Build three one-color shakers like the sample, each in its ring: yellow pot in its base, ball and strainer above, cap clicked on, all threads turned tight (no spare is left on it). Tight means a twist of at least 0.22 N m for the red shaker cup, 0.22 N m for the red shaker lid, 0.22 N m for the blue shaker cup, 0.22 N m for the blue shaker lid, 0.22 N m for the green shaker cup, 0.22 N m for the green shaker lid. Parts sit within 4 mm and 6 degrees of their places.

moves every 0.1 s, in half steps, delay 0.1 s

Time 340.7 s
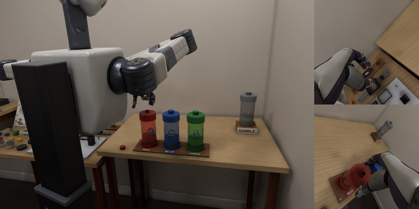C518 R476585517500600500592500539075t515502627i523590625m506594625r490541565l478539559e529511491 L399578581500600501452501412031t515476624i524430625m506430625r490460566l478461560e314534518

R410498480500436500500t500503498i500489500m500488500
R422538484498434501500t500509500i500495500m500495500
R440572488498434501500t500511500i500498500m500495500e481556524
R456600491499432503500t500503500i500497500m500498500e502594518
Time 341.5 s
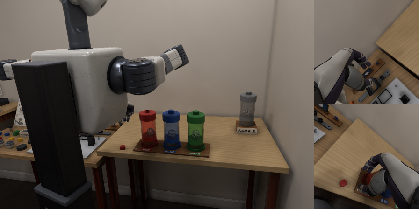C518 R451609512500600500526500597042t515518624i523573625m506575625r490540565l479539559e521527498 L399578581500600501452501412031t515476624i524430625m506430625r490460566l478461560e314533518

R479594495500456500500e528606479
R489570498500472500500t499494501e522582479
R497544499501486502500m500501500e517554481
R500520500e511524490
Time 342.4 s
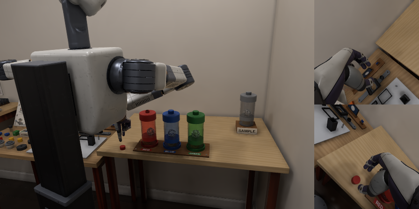C518 R447627511500600500498500600046t515516625i523577625m507577625r490540566l479539559e526549494 L399578581500600501452501412031t515476624i524430625m506430625r490460566l478461560e314533518

R498530501e506550483
R500550500e510578469
R501560502e511586460
R500554500e508574463
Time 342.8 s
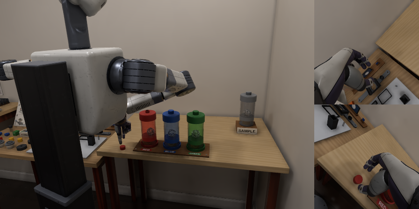C518 R447632511500600500498500600046t515516625i523577625m507577625r490540566l479539559e527558491 L399578581501600501452501412031t515476624i524430625m506430625r490460566l478461560e314534518

R500536500e501548474
R500518500
R500506500
hold
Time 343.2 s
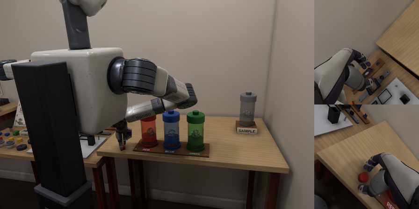C518 R447641511500600500498500600046t515516625i523577625m507577625r490540566l479539559e529569485 L399578581500600501452501412031t515476624i524430625m506430625r490460566l478461560e314534518

hold
Rt500506500i500496501m500495500
hold
Rt500506500i500495500m500495500
Rt500505500i500494500m500495500
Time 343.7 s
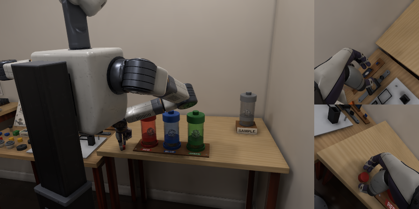C518 R447641511500600500498500600039t515520625i523575626m507574625r490540566l479539559e529569485 L399578581500600501452501412031t515476624i524430625m506430625r490460566l478461560e314534518

Rt500505500i500494500m500495500
Rt500505500i500494500m500495500
Rt500505500i500494500m500495500
Rt500501500i500494500m500499500
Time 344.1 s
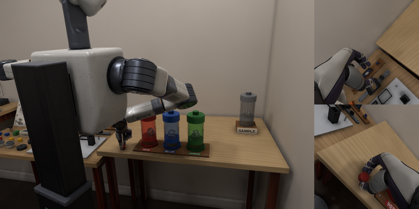C518 R447641511500600500498500600027t515526625i523568626m507568625r490540566l479539559e529569485 L399578581500600501452501412031t515476624i524430625m506430625r490460566l478461560e314534518

Rt500502499i500498499m500499499
Rt501515496i499494498m499494498r500500499l500500499
Rt502525492i499491497m499490496r500500497l500500497
Rt502525492i499489497m499489496l501500497
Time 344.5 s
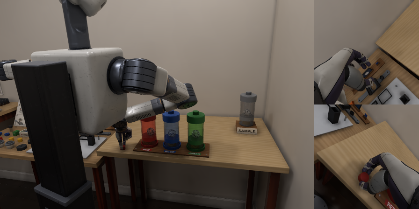C518 R447641511500600500498500600024t515527625i524565625m506566625r490540565l479539559e529569485 L399578581500600501452501412031t515476624i524430625m506430625r490460566l478461560e314534518

Rr500500497
R500490500t502522493i498488496m500488496r500500497l501501498e502504495
R500474500l500500498e507506491
R505446502500502500500r499500497l500500498e514500491
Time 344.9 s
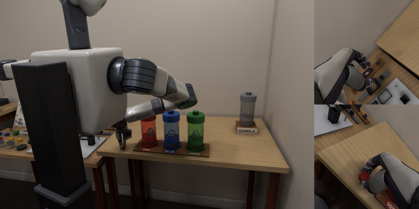C518 R447640511500600500498500600022t515529624i524565625m505566625r491540562l479539556e529569485 L399578581500600501452501412031t515476624i524430625m506430625r490460566l478461560e314534518

R514418503500506500500l500500498e520480497
R521398505500508500500r500501497l500501498e524456506
R525386504499510498500t503526491i498487496m500487495l500501498e521444511
R530380506499512498500t503529489i498486495m500486494r500501498e521438511
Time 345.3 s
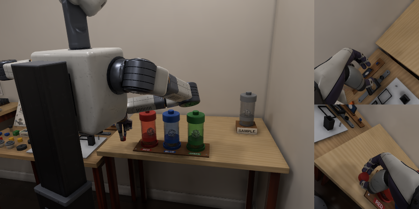C518 R449625512499600500501500600022t515528624i524564625m506566625r490540559l479540553e533566484 L399578581501600501452501412031t515476624i524430625m506430625r490460566l478461560e314534518

R530380506500512500500t504532487i497484494m500484493r499501499l500501499e519428512
R530380506500512500500r499501499l500501499e519418512
R532382505500512500500r500501499e519420506
R544396509499512498500r500501499
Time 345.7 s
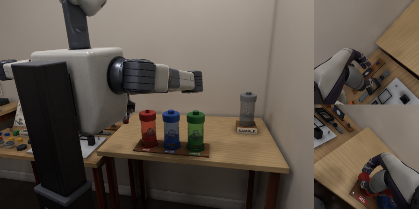C518 R455601513500600500509500600021t515529624i523564625m507566625r490542557l478541551e537551486 L399578581500600501452501412031t515476624i524430625m506430625r490460566l478461560e314534518

R562416511499512498500
R585448516500514500500
R601478518500512500500
R594504519500510500500
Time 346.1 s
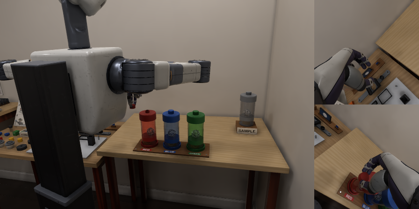C518 R467584515500600500518500598021t515529624i523564625m507566625r490543556l478542551e546541481 L399578581501600501452501412031t515476624i524430625m506430625r490460566l478461560e314533518

R578518514500508500500
R546524509
R519522506
R503514503e499498498
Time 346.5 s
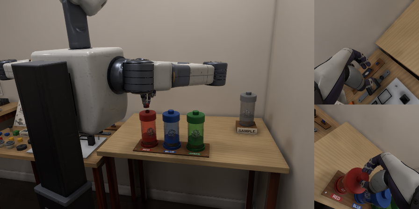C518 R483586518500600500523500597021t515529624i523564625m507566625r490543556l478542551e557542467 L399578581500600501452501412031t515476624i524430625m506430625r490460566l478461560e314533518

R500506500e500498500
Re498500501
hold
hold
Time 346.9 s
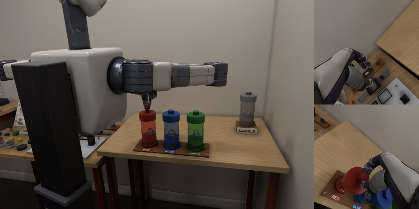C518 R483588518500600500523500597021t515529624i523564625m507566625r490543556l478542551e557542467 L399578581501600501452501412031t515476624i524430625m506430625r490460566l478461560e314534518

R500504500
R498510501
R500518500
R499520498
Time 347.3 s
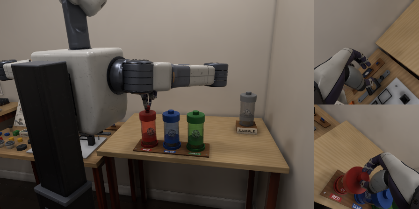C518 R483588518500600500523500597021t515529624i523564625m507566625r490543556l478542551e557543466 L399578581500600501452501412031t515476624i524430625m506430625r490460566l478461560e314534518

R500516500
R500512500
hold
hold
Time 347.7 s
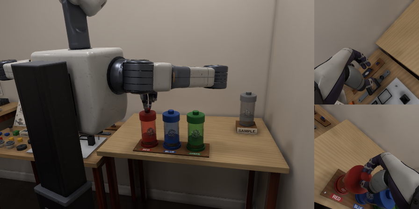C518 R483592518500600500523500597021t515529624i523564625m507566625r490543556l478542551e557545466 L399578581500600501452501412031t515476624i524430625m506430625r490460566l478461560e314534518

hold
R500504500
R500510500
R500514500
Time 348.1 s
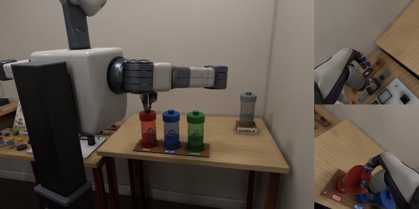C518 R483592518500600500523500597021t515529624i523564625m507566625r490543556l478542551e557545466 L399578581500600501452501412031t515476624i524430625m506430625r490460566l478461560e314534518

R500520500
R502524499
R502530499
R502532499
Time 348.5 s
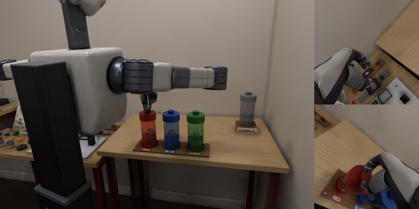C518 R483593518500600501524499597021t515528624i523564625m507565624r490543556l478542551e557546466 L399577581501600501452501412031t515476624i524430625m506430625r490460566l478461560e314534518

R501530497
Rm499486495r500501500
hold
hold
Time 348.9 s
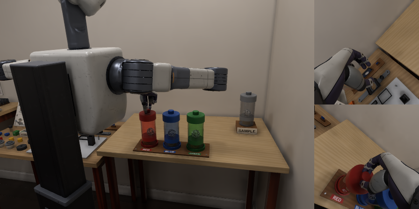C518 R483594518500600502523498597021t515528624i523563624m506565624r490543556l478542551e557547466 L399577581501600501452501412031t515476624i524430625m506430625r490460566l478461560e314534518

R502522499t503525492i499489497m500489497e498504501
R502514499t501509498i500496499m500496499e499498503
R502506499t500499500i500501500m500501500
R502500499t500497500i499503500m500503500
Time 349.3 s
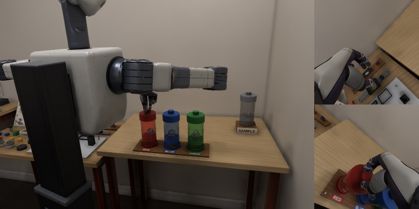C518 R483594518500600501524499597021t515528624i524563625m506565624r490543556l478542551e557546466 L399578581501600501452501412031t515476624i524430625m506430625r490460566l478461560e314534518

Rt500495500i499505500m500505500
Rt500491500i500510501m501509501r500498503l500499504
Rr500499503l500499503
R500498500t500494500i501504500m500503501r500498506l501498506
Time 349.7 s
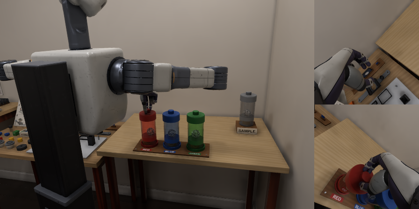C518 R483594518500600500524500597033t515523624i523570625m506571624r490543557l478541552e557546466 L399578581500600501452501412031t515476624i524430625m506430625r490460566l478461560e314534518

R500492500t500499500r500499503l500500503
R500486500t500501500l500500503
R500478500r500500502l500500502
R500474500i500501500
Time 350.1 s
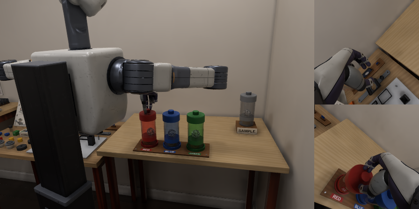C518 R483593518500600500524500597041t515518624i524574625m506574625r490541562l478540557e557545466 L399578581500600501452501412031t515476624i524430625m506430625r490460566l478461560e314534518

R500476500t500501500r500500502
R500482500r500500502l501500501
Rr500500502
Rl501499501
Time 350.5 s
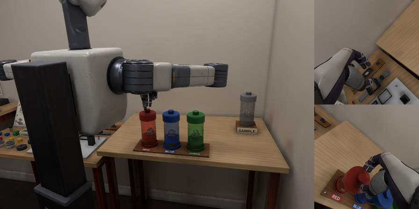C518 R483588518500600500523500597040t515519624i524574625m506574625r490541564l478540559e557543466 L399578581500600501452501412031t515476624i524430625m506430625r490460566l478461560e314534518

R500500500r500499501
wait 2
R501502502t500505500i500496500m500495500
R501504504
R501506504i500496500m500495500
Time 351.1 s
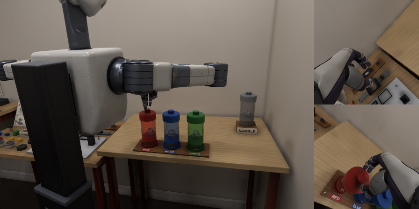C518 R483588518500600500523500597038t515520624i524574625m506573625r490540566l479539560e557543467 L399578581500600501452501412031t515476624i524430625m506430625r490460566l478461560e314534518

R501506504t500504500i500496500m500495500
Rt500504500i500496500m500495500
Rt500504500i500496500m500495500
Rt500504500i500496500m500495500
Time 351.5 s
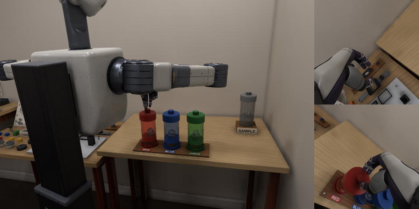C518 R484589519500600500524500597026t515526624i524568625m506566626r490540566l479539560e557543467 L399578581500600501452501412031t515476624i524430625m506430625r490460566l478461560e314534518

Rt500504500i500496500m500495500
Rt500504500i500496500m500495500
Rt500504500i500496500m501495500
R500504500t499504500i500496500m501495500
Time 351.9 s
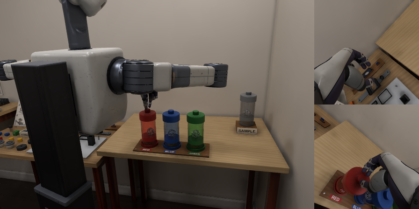C518 R484589519500600500524500597016t516531624i524563625m506560626r490540566l479539560e557543466 L399578581500600501452501412031t515476624i524430625m506430625r490460566l478461560e314534518

R500508500t499504500i500496500m500494500
R500514500t500504500i500496500m500494500
R500516500t500505500i500495500
R499520498t500505500i500495500
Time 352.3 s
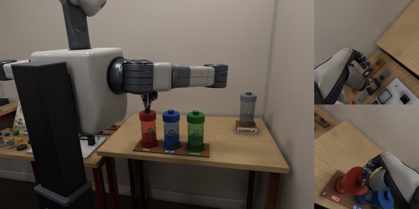C518 R484590519500600500523500597006t515535625i524558625m506553626r490540566l479539560e557544466 L399578581500600501452501412031t515476624i524430625m506430625r490460566l478461560e314534518

R500526500t500506500i500495500
R503530501t500507500i499500500
R503536503t501507498i499496499m500499500
R505538502t502512496i498493498m499497499r500501498l500500498
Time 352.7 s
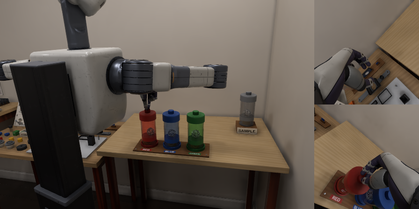C518 R483590518500600501523499597000t514538625i524555626m506549625r490540566l479539560e557544466 L399577581501600501452502412031t515476624i524430625m506430625r490460566l478461560e314534518

Rt502513495m499496498r500500497l500500497
Ri498492497r500500497
Rt502509498i498493498m500496499r500500497l501500497
hold
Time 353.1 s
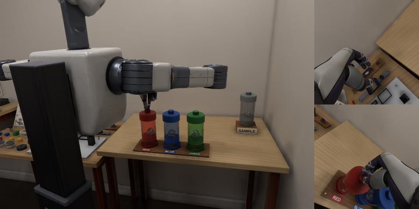C518 R483590518499600501523499597000t513540624i524555626m506549625r490540563l479539557e557545466 L399577581501600501452502412031t515476624i524430625m506430625r490460566l478461560e314534518

R506532504t502507498i499496498m500498499l500501499e497510499
R506524504t502493501i501509501m501513502r500500501l500500501e498502501
R506514504t502476501i501523501m501527502r500500502
R505506502t502467501i501532500m501537501l500500502
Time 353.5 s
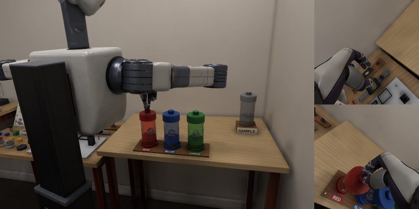C518 R483590518500600500523500597000t513539624i524556626m506551625r490540561l479539556e557544467 L399577581501600501452502412031t515476624i524430625m506430625r490460566l478461560e314533518

R503496501t501465499i499523498m500530499r500500502l500500502
R501490497t501470497i498513498m499517498r500500502
R499476498t500481496m499506499r500500502l500500502
R499456498t499498500r500500502
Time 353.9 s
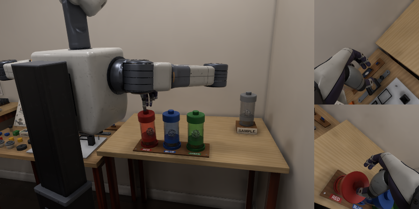C518 R484589519500600499524501597069t516503624i524587626m507588625r490540564l479539558e557543467 L399578582500600501452501412031t515476624i524430625m506430625r490460566l478461560e314534518

R500442500t501506501
R501430502t500508502
R500428500e498452507
R500430500t499502500e498452505 Le500500500
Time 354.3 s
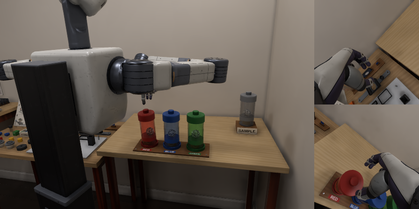C518 R484578519500600500523500597072t516502624i523589626m506590625r490540566l479539560e557537467 L399578581500600501452501412031t515476624i524430625m506430625r490460566l478461560e314533518

R500442500
R500460500
R500476500
hold
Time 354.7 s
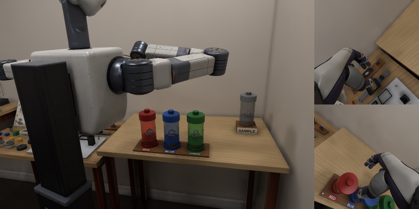C518 R484566518500600500523500597070t515504624i523589626m506590625r490540566l479539560e557529468 L399577581500600501452501412031t515476624i524430625m506430625r490460566l478461560e314533518

R500498500
hold
hold
hold
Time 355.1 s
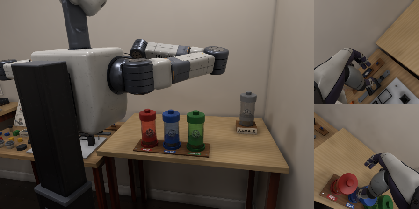C518 R484565518500600500523500597070t515504624i523589626m506590625r490540566l479539560e557529468 L399578581500600501452501412031t515476624i524430625m506430625r490460566l478461560e314533518

hold
hold
hold
hold
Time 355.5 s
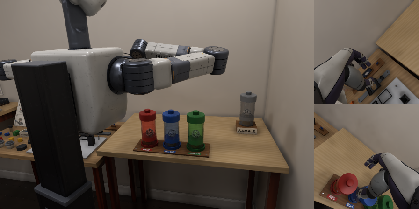C518 R484565518500600500523500597070t515504624i523589626m506590625r490540566l479539560e557529468 L399578581500600501452501412031t515476624i524430625m506430625r490460566l478461560e314533518

hold
hold
hold
hold
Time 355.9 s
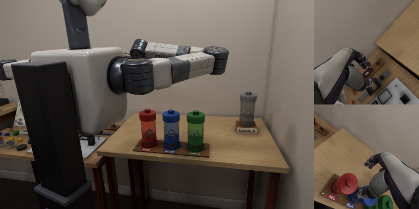C518 R484565518500600500523500597070t515504624i523589626m506590625r490540566l479539560e557529468 L399578581500600501452501412031t515476624i524430625m506430625r490460566l478461560e314533518

done
